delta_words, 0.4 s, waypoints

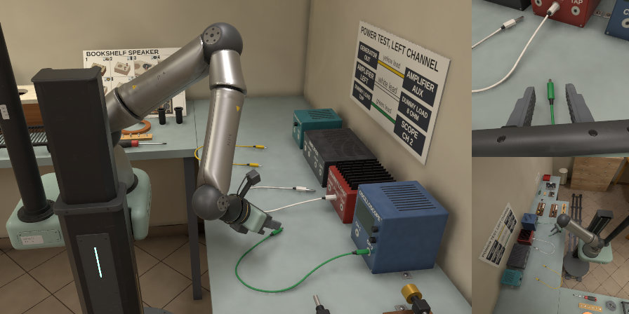R 81 623 835, 61 60 51, 64 0 -77, 40. Camera 681, 0 47 88, 100 0 0

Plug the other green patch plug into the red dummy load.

R right 17 down 40 away 15 tipaway 0 close 12
